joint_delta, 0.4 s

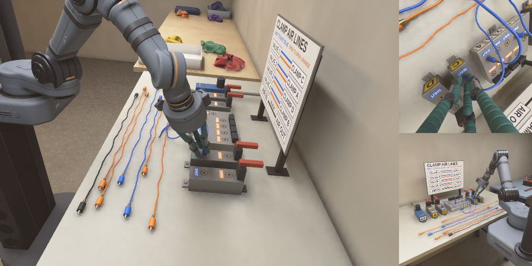R joints 23 6 33 97 21 55 -78, 640 -161 896, 33 30 -89, -22 95 24, 18. Torso joints 685. Base. Camera 602 -795 1362, 3 84 -54, 100 2 10

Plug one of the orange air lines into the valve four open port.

R501499499497497504502511 B500500500
